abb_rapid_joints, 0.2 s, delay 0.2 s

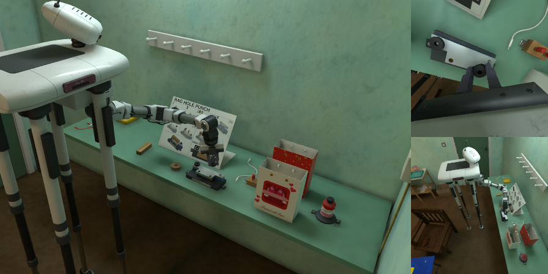R joints 6 68 80 105 116 100 -141, 522 -442 873, 9 -11 -99, 57 -81 14, 28. Torso joints 664. Base. Camera -726 -1129 1834, 75 44 -50, 53 -85 4
MoveAbsJ [6.3,68.1,80.1,104.8,116.2,99.8,-140.7], vmax, fine, tool0;
g_MoveTo 28.3;
Set_torso [663.6];
Set_base [0.0,0.0,0.0];

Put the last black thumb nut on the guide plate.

MoveAbsJ [15.3,68.2,77.6,88.9,113.3,101.0,-146.9], vmax, fine, tool0;
g_MoveTo 0.4;
Set_base [0.0,-0.2,0.0];
